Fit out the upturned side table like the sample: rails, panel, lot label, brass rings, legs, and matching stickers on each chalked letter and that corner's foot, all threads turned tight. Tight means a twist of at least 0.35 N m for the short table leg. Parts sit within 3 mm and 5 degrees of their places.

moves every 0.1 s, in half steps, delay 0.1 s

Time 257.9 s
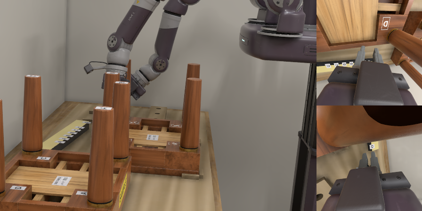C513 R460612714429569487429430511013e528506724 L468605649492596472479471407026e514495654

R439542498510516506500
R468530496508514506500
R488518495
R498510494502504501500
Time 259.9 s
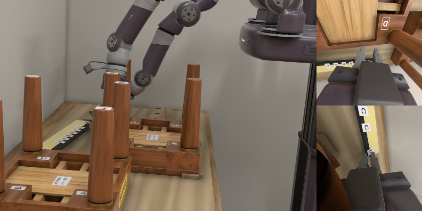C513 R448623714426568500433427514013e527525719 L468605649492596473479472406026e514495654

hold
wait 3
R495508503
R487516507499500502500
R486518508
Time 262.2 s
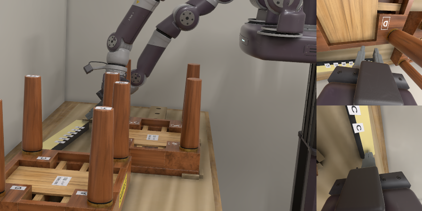C513 R442623716426567500434427514000e526528721 L468605649492596473479472406026e514495654

R504496499 L502486501
R504492499 L502466501
R502484499 L502462501
R502476501 L504478501
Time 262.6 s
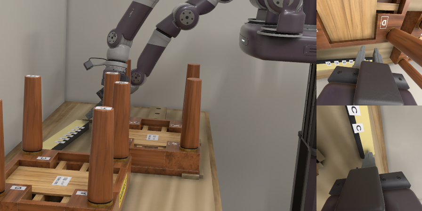C513 R442622715426567500434427514000e526528721 L467601649492596473479472406026e514492654

R522466506502498491500
R560458515502498477500
R591452515504496468500
R607454505505496465500
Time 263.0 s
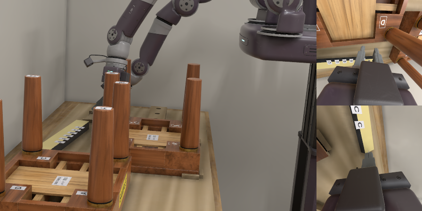C513 R450615717433574500426433513000e525516721 L468600649492596473479472406026e515490654

R609460490504496468500
R609468475503496472500
R606474462504496476500
R601476450503496479500
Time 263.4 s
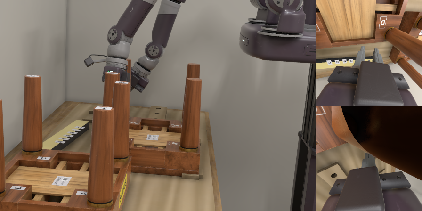C513 R472608714449586500414449508000e528496719 L468600649492596473479472406026e515490654

R593480438502496483500
R584482426501496487500
R571484415502494493500
R555486405501494498500
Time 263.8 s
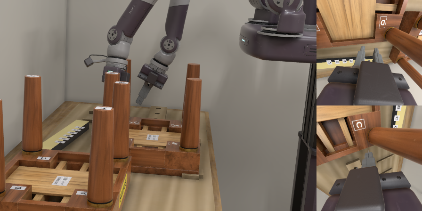C513 R490604701458591500409458505000e532486709 L468600649492596473479471406026e515490654

R532490396499494504500
R506490391497494513500
R480492394498494523500
R461494399498494530500
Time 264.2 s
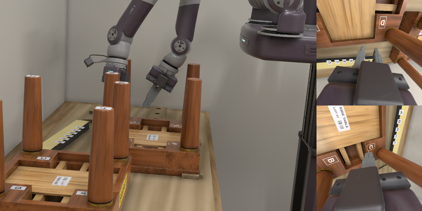C513 R494602679453588498412453501000e538484693 L468600649492596473479472406026e515490654

R451496408497494534500
R446496421496496538500
R453496432496498540500
R461498440496498540500
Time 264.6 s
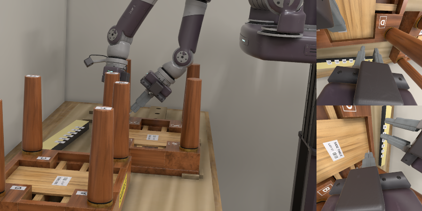C513 R484601661433574495426433500000e542493682 L468600649492596473479472406026e515490654

R469500444494498541500
R473504445494498541500
R477504452493498537500
R478502462493498527500
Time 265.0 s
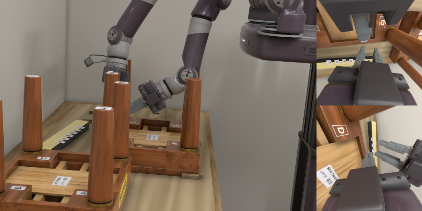C513 R477602649415552493447415502000e546507675 L468600649492596473479472406026e515490654

R481500476494498516500
hold
hold
hold
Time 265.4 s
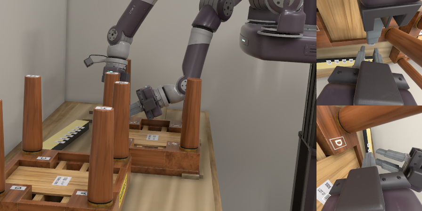C513 R474602644411544491456410504000e548516674 L468600649492596473479472406026e515490654

hold
R502498501501500502500
hold
L501498504
hold
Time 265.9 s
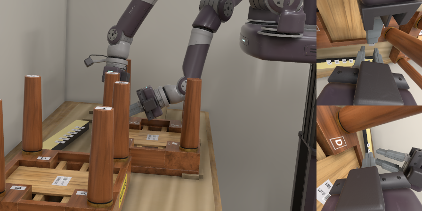C513 R474602644410543491456410504000e548516674 L468600649492596473479472406026e515490654

hold
hold
B497503500
B489512501
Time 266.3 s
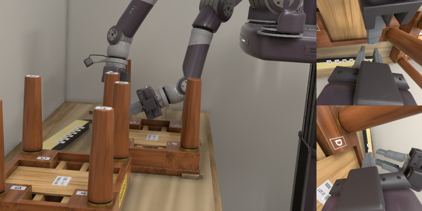C513 R474602644410543491456410504000e548516674 L468600649492596473479472406026e515490654

B479523501
B474529501
R510496489 B476526501
B485516501
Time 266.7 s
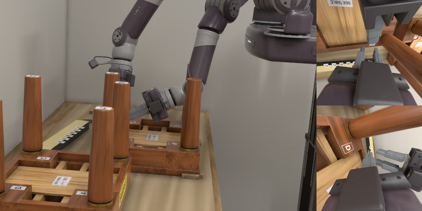C513 R480602637410543490456410504000e555516665 L474600641492596472479471407026e522490646

hold
hold
hold
hold
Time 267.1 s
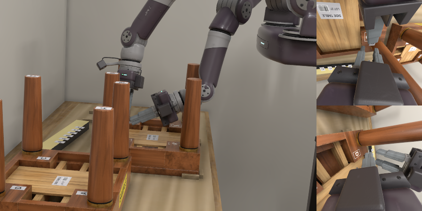C513 R485602631410543490457410504000e558516661 L478600636492596473479472406026e525491642

hold
hold
hold
hold
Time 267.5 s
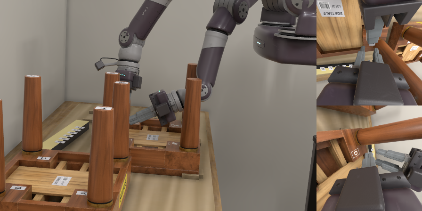C513 R484602631410543490457410504000e558516661 L478600636492596473479472406026e525490642

hold
hold
R509520502 L508528500498510499500
R517540502 L514554496497520495500
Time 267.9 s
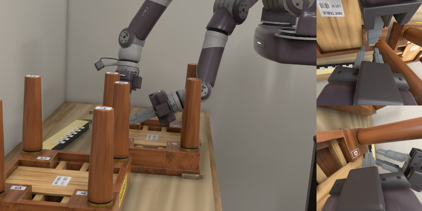C513 R484603632410543490456410504000e558516661 L478600636492596473479472406026e525491642

R515542500 L509558495497520495500
R508528498 L497540497499514496500
R500518500 L496524499499508498500
R494510502 L499514502
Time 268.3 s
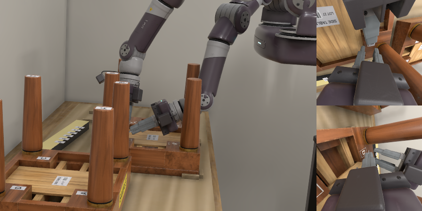C513 R486610631410543490457410504000e559524661 L478611635493596472467471410026e524500642

R492504502 L503508503
R497502503 L502504501501500502500
R498500501
hold
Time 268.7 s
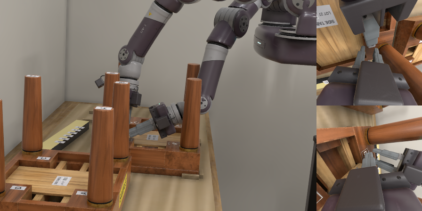C513 R484612631410543490456410504000e559527662 L478613635492596472466471411026e524503642

L502498501
hold
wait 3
R501498504
hold
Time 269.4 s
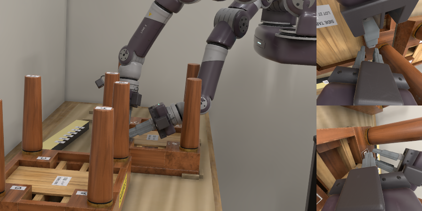C513 R484612631410543490456410504000e559527662 L478613635492596472466471411026e524503642

hold
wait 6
R504500499 L505506505
R504502499500498500500 L506514509
R504504501 L506514509
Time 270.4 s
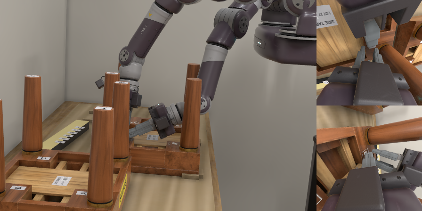C513 R484613631410543490456410504000e559527662 L478615636492596472466471411026e524503642

R502502501 L503512505
R502500501 L502510501
R502498501500500500510 L502510501
R502498501500500500507
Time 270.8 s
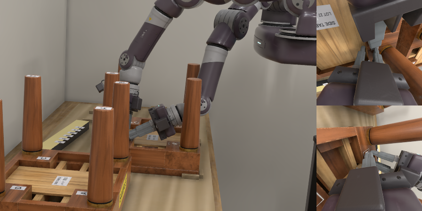C513 R484613631410543490456410503000e559528662 L478617636492596472466471411026e524506642

hold
hold
L504504499
hold
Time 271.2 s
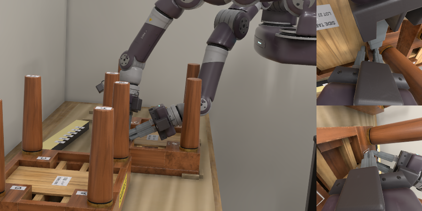C513 R485613631410543490456410503004e559528662 L478617637492595472466470411027e524507643

hold
R504498501 L504506499
R510496499
R516496500
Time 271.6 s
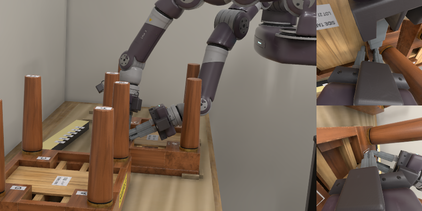C513 R485613631410543490456410503004e559528662 L478617637492595471466470411027e524507643

R518496499 L504508501
R519492501 L504508501
R521490503498500499500 L502506499
R526488514494496487500 L502508499
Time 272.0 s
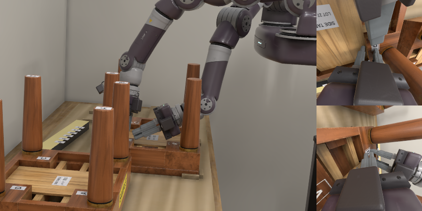C513 R489612631411543489456410503004e560527661 L479618637491595472466470411027e524507643

R530488527491492473504 L502506499
R526490545490494463500 L502500499
R517492557492498461504 L504492499
R506488571492504461500 L503480497
